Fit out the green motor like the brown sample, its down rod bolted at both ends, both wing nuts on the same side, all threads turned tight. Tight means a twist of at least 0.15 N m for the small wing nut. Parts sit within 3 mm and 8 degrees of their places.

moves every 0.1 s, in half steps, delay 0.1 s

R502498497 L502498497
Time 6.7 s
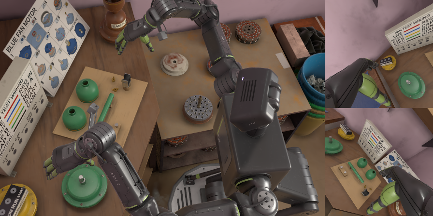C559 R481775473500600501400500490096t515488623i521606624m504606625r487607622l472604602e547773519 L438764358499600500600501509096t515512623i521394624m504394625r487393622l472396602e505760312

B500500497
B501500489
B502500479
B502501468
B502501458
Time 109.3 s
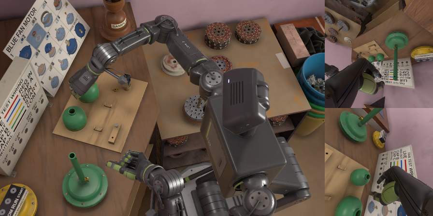C559 R429811454466586538433507426015t515526624i515568625m506544574r490540566l479539560e510783509 L467771361405504530481415451003t515466624i516440626m506456574r490460566l479461560e520793282

R513518565522542527500
R510514556519536525500
R507510541515528519500
R504504524511518511500
R504500511
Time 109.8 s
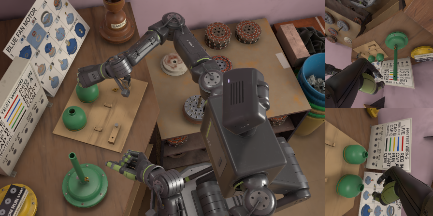C559 R431815468465571561413500450015t515526624i515568625m506544574r490540566l479539560e515784511 L467771361405505530481415451003t515466624i516440626m506456574r490460566l479461560e520793282

R503498502502502501500
hold
hold
Rt500498501i500503500m500500501
Rt500484502i499519500m499502509r500501505l500500501
Rt499463498i501541494m497527535r498510529l500500515
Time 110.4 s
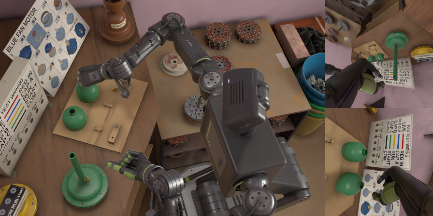C559 R431815469465571562413500451022t515521625i515574626m506544577r490540567l479539560e515784511 L467771361405505530481415451003t515466624i516440626m506456574r490460566l479461560e520793282

Rt500450488i503551485m496565538r496544547l497520540
Rt500455482i505540483m498579521r496578535l492561538
Rt500473484i505522487m500556500r499572511l488582508
Rt501490491m501525494r502541494l493560487
Rt501497496m501510495r502517492l499526483
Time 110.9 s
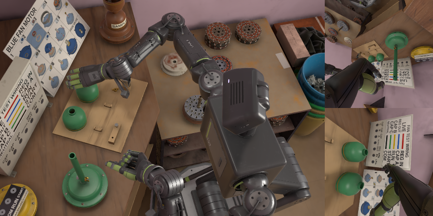C559 R431815469465571562413500451096t515465608i521629608m503625611r487620610l468616593e515784511 L467771361405505530481415451003t515466624i516440626m506456574r490460566l479461560e520793282

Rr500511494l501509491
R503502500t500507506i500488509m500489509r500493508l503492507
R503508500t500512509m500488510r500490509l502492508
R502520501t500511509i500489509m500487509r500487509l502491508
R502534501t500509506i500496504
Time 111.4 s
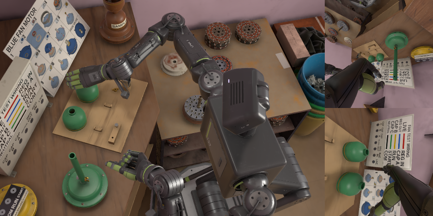C559 R431817469465571561413500451096t515474615i521618616m504618619r488617616l471614595e516785512 L467771361405505530481415450003t515466624i516440626m506456574r490460566l479461560e520793282

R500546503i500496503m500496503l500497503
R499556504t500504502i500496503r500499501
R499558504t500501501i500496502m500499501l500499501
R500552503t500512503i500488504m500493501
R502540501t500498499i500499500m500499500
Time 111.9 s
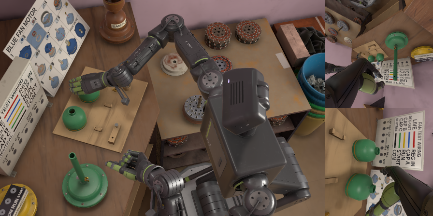C559 R430832470466571561413500451096t515483620i521610621m504612622r488614618l472610598e516787512 L467771361405505530481415451003t515466624i516440626m506456574r490460566l479461560e520793282

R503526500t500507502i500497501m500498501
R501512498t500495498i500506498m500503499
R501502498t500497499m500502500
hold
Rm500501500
